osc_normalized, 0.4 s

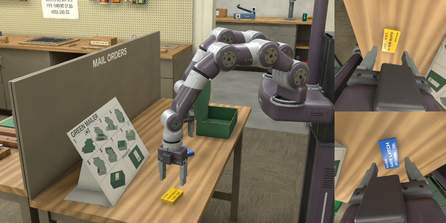R 481 68 79, 0 0 -100, -75 -67 0, 78. L 470 441 75, -1 0 -100, 94 -34 -1, 72. Base. Camera 296 1614 752, 15 -93 -34, -99 -16 -1

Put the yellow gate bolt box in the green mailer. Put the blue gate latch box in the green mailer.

[0.012, 0.018, -0.300, -0.002, 0.002, -0.014, -0.66, 0.022, 0.075, -0.299, 0.000, 0.000, 0.000, -0.52, 0.000, 0.000, 0.000]
